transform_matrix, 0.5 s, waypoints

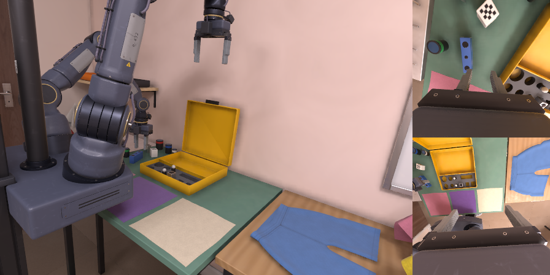R 433 -250 537, 0 0 -100, 0 -100 0, 110. L 494 195 94, 0 0 -100, 33 -94 0, 42. Base. Camera -272 -771 502, 78 57 -27, 60 -79 8
right matrix: 1.000 0.000 -0.002 0.433 0.000 -1.000 0.001 -0.250 -0.002 -0.001 -1.000 0.537; gripper: 0.110
left matrix: 0.945 0.327 -0.003 0.494 0.327 -0.945 -0.005 0.195 -0.004 0.004 -1.000 0.094; gripper: 0.042
base: 0.000 0.000 0.000

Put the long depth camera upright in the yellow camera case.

right matrix: 1.000 0.000 -0.002 0.434 0.000 -1.000 0.001 -0.250 -0.002 -0.001 -1.000 0.537
left matrix: 0.923 0.385 -0.003 0.503 0.385 -0.923 0.001 0.245 -0.002 -0.002 -1.000 0.045
